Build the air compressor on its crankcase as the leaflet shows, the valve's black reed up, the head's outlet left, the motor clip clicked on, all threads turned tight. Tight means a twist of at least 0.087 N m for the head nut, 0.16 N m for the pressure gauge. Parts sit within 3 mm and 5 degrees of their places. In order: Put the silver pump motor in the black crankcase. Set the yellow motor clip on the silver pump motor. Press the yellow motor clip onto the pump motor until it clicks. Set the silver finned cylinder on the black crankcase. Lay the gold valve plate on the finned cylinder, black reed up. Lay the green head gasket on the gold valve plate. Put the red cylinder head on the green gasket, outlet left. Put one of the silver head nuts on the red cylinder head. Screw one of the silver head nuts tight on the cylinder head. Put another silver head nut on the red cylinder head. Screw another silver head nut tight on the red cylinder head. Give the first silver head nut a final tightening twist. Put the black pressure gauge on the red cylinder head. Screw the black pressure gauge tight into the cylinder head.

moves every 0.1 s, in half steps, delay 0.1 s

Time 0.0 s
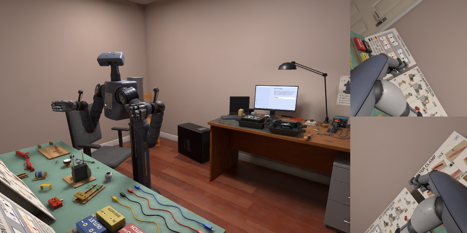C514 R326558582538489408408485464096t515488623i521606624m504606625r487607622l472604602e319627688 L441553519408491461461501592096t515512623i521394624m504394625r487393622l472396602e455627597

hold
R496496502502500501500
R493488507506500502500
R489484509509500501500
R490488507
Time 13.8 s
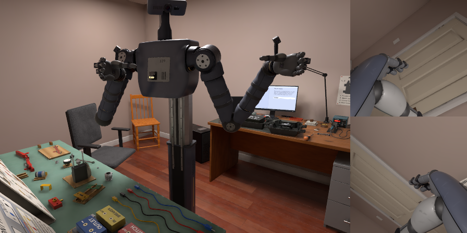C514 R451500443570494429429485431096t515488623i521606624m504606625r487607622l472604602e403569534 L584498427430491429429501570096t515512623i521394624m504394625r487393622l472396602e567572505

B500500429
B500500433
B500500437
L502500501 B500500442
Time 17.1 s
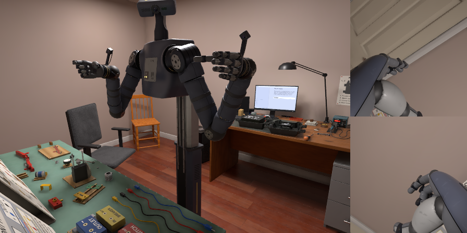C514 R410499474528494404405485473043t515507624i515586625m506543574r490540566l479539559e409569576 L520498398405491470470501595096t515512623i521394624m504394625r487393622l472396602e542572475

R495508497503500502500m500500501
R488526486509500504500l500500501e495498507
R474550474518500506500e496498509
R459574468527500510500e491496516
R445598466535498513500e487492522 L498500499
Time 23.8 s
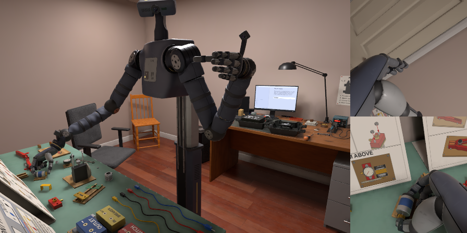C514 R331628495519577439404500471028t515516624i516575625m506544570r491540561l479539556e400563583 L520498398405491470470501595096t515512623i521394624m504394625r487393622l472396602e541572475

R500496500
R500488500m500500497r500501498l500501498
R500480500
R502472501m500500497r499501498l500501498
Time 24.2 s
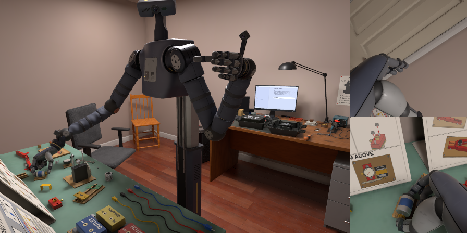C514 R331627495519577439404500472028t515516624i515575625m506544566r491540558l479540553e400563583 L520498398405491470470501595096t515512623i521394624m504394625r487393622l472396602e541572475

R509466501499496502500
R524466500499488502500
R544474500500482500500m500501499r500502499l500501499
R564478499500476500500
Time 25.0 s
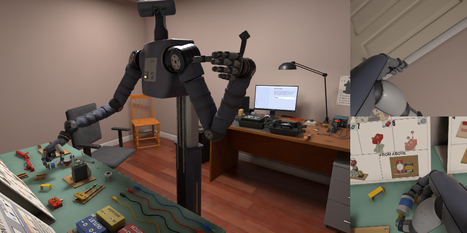C514 R351617495531577445413499450028t515516624i515575625m506545563r490542556l478542551e403563597 L520498398405491470470501595096t515512623i521394624m504394625r487393622l472396602e541572475

R592500499500470497500
R573504498500474500500
R557506499500478500500
R540506499498482499500
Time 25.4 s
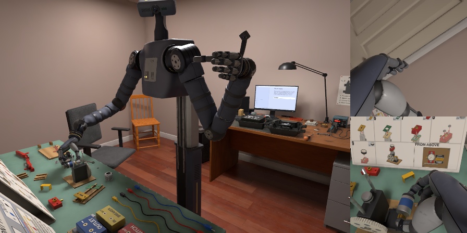C514 R371616495543577453427500432028t515516624i515575625m506545563r490542556l478542551e406563603 L520498398405491470470501595096t515512623i521394624m504394625r487393622l472396602e541572475

R524504500498488499500
R510502500t500511499
hold
hold
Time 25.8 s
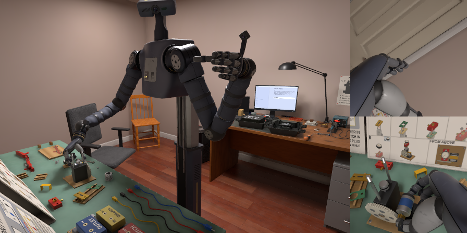C514 R377617495547577457433500426029t515516624i515575625m506545563r490542556l478542551e406563603 L520498398405491470470501595096t515512623i521394624m504394625r487393622l472396602e541572475

hold
R501502498
R500506497
R498508496501502498500
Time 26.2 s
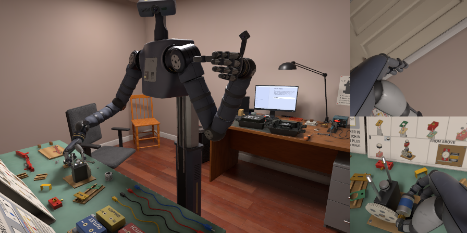C514 R378618495547577457433500426029t514516624i515574625m506545563r490542556l478542551e406563603 L520498398405491470470501595096t515512623i521394624m504394625r487393622l472396602e541572475

R498510496
R498512499
R500510500
R500510500
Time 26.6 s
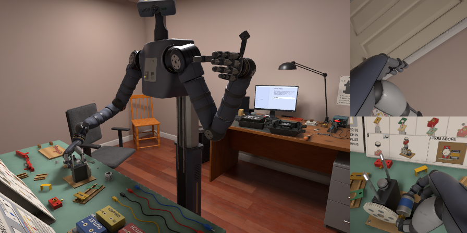C514 R377620494548577457432501426029t514516624i515574625m506545563r490542556l478542551e406563602 L520498398405491470470501595096t515512623i521394624m504394625r487393622l472396602e541572475

R502510501
R500510500
R500506500
hold
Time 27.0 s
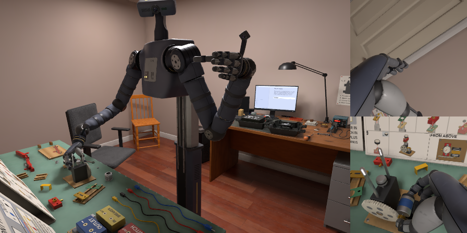C514 R377622494548577457432501426029t514515624i515574625m506545563r490542556l478542551e407564601 L520498398405491470470501595096t515512623i521394624m504394625r487393622l472396602e541572475

hold
Rt500506499i501494499
Rt500499500i500499500
Rt500498500i500501500
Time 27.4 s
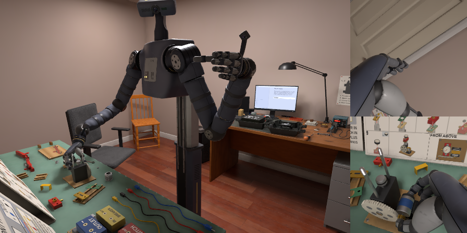C514 R377622494548577457432500426030t514515624i515574625m506545563r490542556l478542551e407564601 L520498398405491470470501595096t515512623i521394624m504394625r487393622l472396602e541572475

Rt500497500i500503500
Rt500497500i500504500
Rt500495500i500507500m500499503r500499502l500499501
Rt500497500i500506500m500499506r500497503l501497503
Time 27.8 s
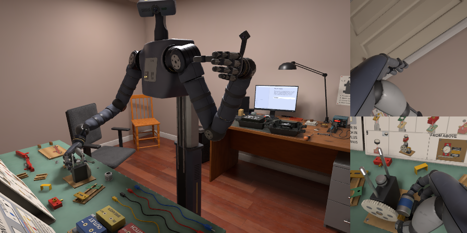C514 R377622494548577457432500426035t514511624i515578625m506544563r490542556l478542551e407564601 L520498398405491470470501595096t515512623i521394624m504394625r487393622l472396602e541572475

Rm500500506r500498506l501498505
Ri500502500m500500506r500499504
Rt501500500m500500505r500500503l500500502
R500494500m500500504r500500502l500500503e493494503
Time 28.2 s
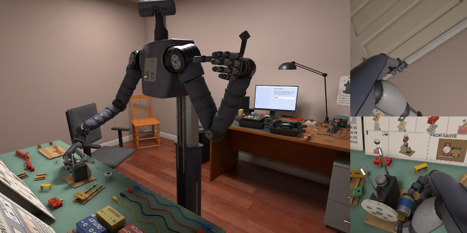C514 R377622494548577457432500426040t514509624i515583625m506544571r490540562l479539556e407564601 L520498398405491470470501595096t515512623i521394624m504394625r487393622l472396602e541572475

R500484500r500500502
R497470500r500500502l500500503
R497456505m500500501r500500502
R485450514r500500502
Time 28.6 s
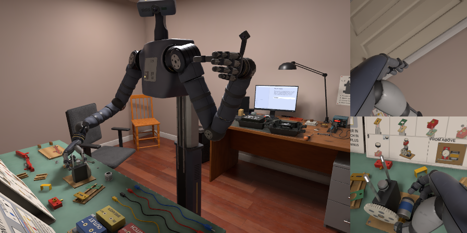C514 R377619494548577457432500426040t515509624i515584625m506544574r490540564l478539558e406563602 L520498398405491470470501595096t515512623i521394624m504394625r487393622l472396602e541572475

R469456530
R456464535500496503500t499508500i500491500
R451470534504492505500t499512500i500487500
R455474508512486514500t500511500i500488500
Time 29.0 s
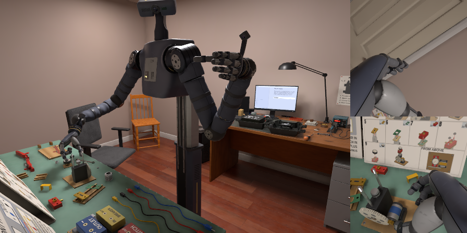C514 R370609500547578458434500425033t515513624i515579625m506544574r490540566l478539559e402558607 L520498398405491470470501595096t515512623i521394624m504394625r487393622l472396602e541572475

R466480468520474527500t500510500i500495500
R470484435525464537500t500502500i500496500
R469486416526460543500t500502500i500497500
R466490410524460546500i500498500
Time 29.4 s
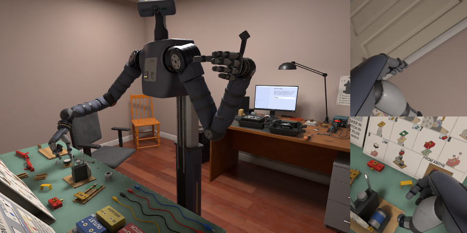C514 R363605495538589476447499415019t515523624i515571625m506544574r490540566l478539559e393554598 L520498398405491470470501595096t515512623i521394624m504394625r487393622l472396602e541572475

R468494411521460547500t501506499i501494499m500500498r500501498l501500499
R469498419515460548500t500502500i500499500m499500500r500501500l501500500
R474502430512464545500t501505499i501495499m500500499r500500499l500500499
R481506444508470540500t500501500i499500500m500500501r500500501l500500501
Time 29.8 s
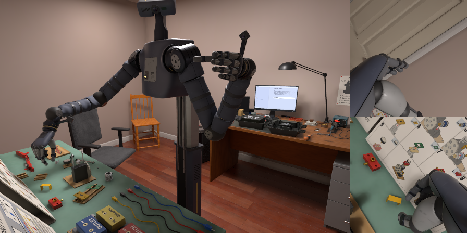C514 R354605476505600499479500402014t515526624i516566625m506543573r490541565l479539559e385550575 L520498398405491470470501595096t515512623i521394624m504394625r487393622l472396602e541572475

R486508458504474532500t500499500i499502500
R489508470501480526500i499503501
R494506481500486517500
R497504490500492510500
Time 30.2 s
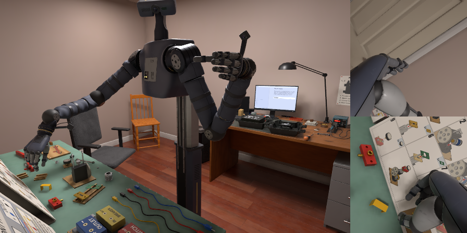C514 R350606467482598502496501400015t515526624i515568625m506544574r490540566l479539560e385548564 L520498398405491470470501595096t515512623i521394624m504394625r487393622l472396602e541572475

hold
R500500500499500502500
hold
hold
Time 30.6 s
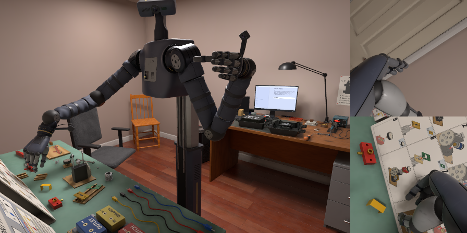C514 R349607466479598501499501400015t515526624i515568626m506543574r490540566l479539560e385548563 L520498398405491470470501595096t515512623i521394624m504394625r487393622l472396602e541572475

R500510500
R500526500
R503544500
R503556500498502499500
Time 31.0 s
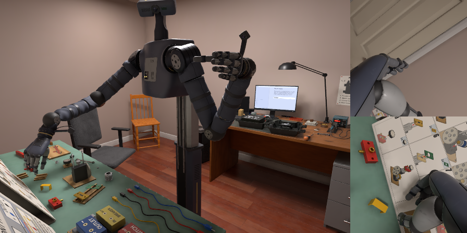C514 R349609466479598501499501400015t515526624i515568626m506543574r490540566l479539560e386548563 L520498398405491470470501595096t515512623i521394624m504394625r487393622l472396602e541572475

R502554501
R499546502
R497536500499500502500
R497532500
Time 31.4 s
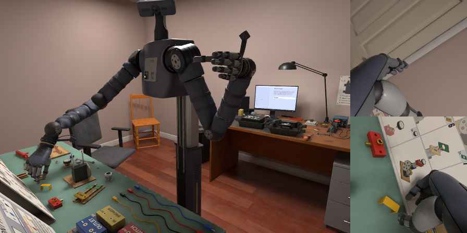C514 R350620466480598500498500400015t515526624i515568626m506543574r490540566l479539560e389551559 L520498398405491470470501595096t515512623i521394624m504394625r487393622l472396602e541572475

R496526499
R496522499
R497512500
R500504500
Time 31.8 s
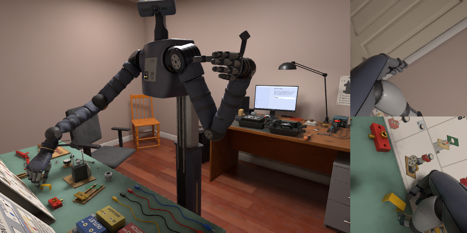C514 R349627466479598500498500400015t515526624i515568626m506543574r490540566l479539560e391552556 L520498398405491470470501595096t515512623i521394624m504394625r487393622l472396602e541572475

hold
hold
Rt500504501i500495500
Ri500494500
Rt500505500i501494500
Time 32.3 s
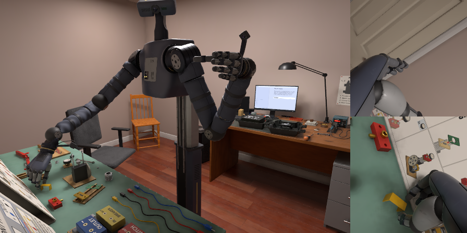C514 R349627466479598500498500400012t515527625i515566626m506543574r490540566l479539560e391552556 L520498398405491470470501595096t515512623i521394624m504394625r487393622l472396602e541572475

Rt500506500i501494500
Rt500506500i501494500
Rt500505500i501494500
Rt500503498i500496498m500500499l500500499
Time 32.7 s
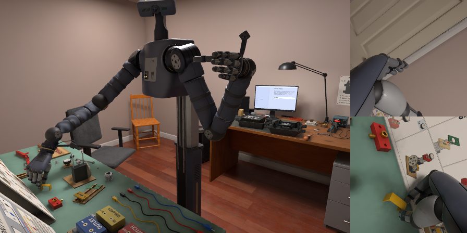C514 R349627466479598500498500400005t515532625i516560626m506544574r490540566l479539560e391552556 L520498398405491470470501595096t515512623i521394624m504394625r487393622l472396602e541572475

Rt500503498m500500498r500500498l500500498
Rm500500497
Rr500500498l500500498
hold
hold
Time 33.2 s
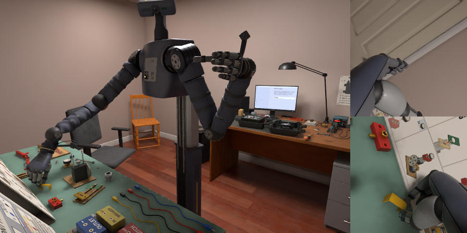C514 R349627466479598500498500400005t515532624i516559625m506544572r490540564l479539558e391552556 L520498398405491470470501595096t515512623i521394624m504394625r487393622l472396602e541572475

R500490500
R502478501
R503468507500502500500
R505466513
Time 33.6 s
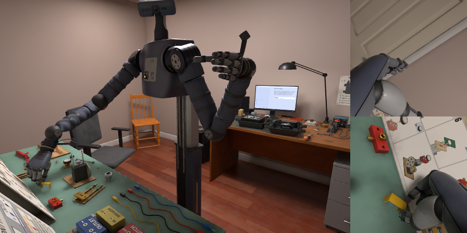C514 R349624466479598500498500400005t515532624i516559625m506544571r490540563l479539557e391552557 L520498398405491470470501595096t515512623i521394624m504394625r487393622l472396602e541572475

R514464529500506500500e485500553
R524464546500510500500
R537462565501516498500
R547458575501522498500
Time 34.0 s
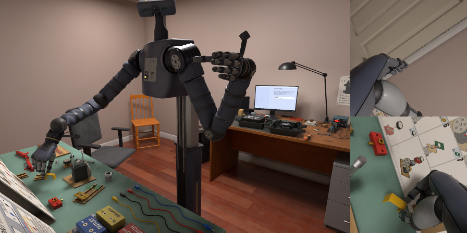C514 R353616474479598501492500400005t515532624i516559625m506544571r490540563l479539557e388552569 L520498398405491470470501595096t515512623i521394624m504394625r487393622l472396602e541572475

R557456579500532500500
R560462577500540500500
R558482556500550500500
R552504534501556498500
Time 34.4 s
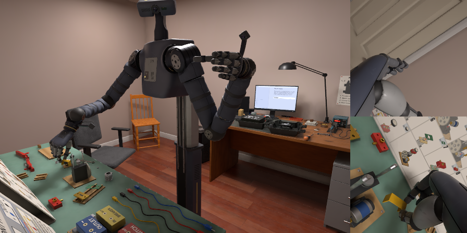C514 R365607491480598506467499406005t515532624i516559625m506544571r490540563l479539557e393557589 L520498398405491470470501595096t515512623i521394624m504394625r487393622l472396602e541572475

R540518516501550498500
R529522508503540500500
R519518508503530500500
R513512509502520501500
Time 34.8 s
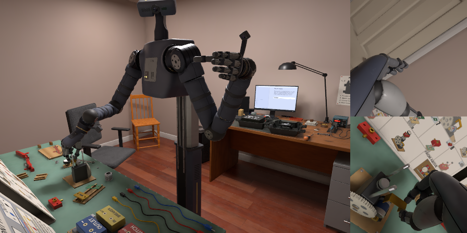C514 R373611494484598512437500422005t515532624i516559625m506544571r490540563l479539557e404565589 L520498398405491470470501595096t515512623i521394624m504394625r487393622l472396602e541572475

hold
R503502502500502500500
hold
hold
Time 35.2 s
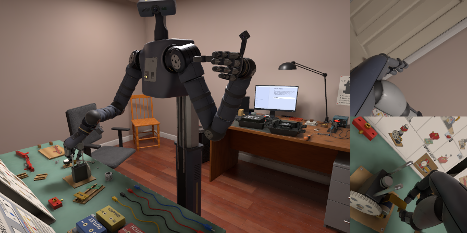C514 R374612496484598513432499426005t515532624i516559625m506544571r490540563l479539557e407567588 L520498398405491470470501595096t515512623i521394624m504394625r487393622l472396602e541572475

R500508500500502497500
R499516502497504493500
R499518502496504492500
R499516502496502495500
